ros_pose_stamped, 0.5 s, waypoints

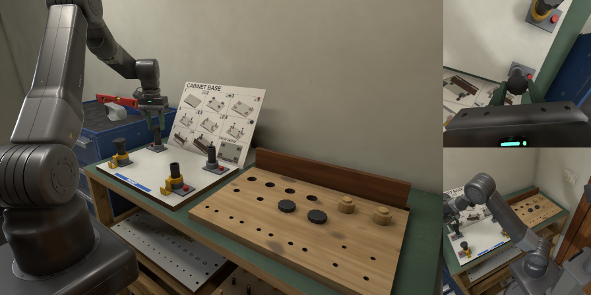R 568 320 121, 0 0 -100, -42 91 0, 44. Base. Camera -50 -575 443, 69 61 -37, 65 -76 -4
pose: {position: {x: 0.5677, y: 0.3197, z: 0.1208}, orientation: {x: 0.212, y: -0.977, z: 0.002, w: 0.002}}
gripper: {position: 0.0440}
base: {forward: 0.0000, left: 0.0000, turn_left: 0.000}

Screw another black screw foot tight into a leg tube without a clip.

pose: {position: {x: 0.5669, y: 0.3194, z: 0.1209}, orientation: {x: -0.087, y: -0.996, z: 0.000, w: 0.001}}
gripper: {position: 0.0410}
base: {forward: 0.0000, left: -0.0001, turn_left: 0.000}
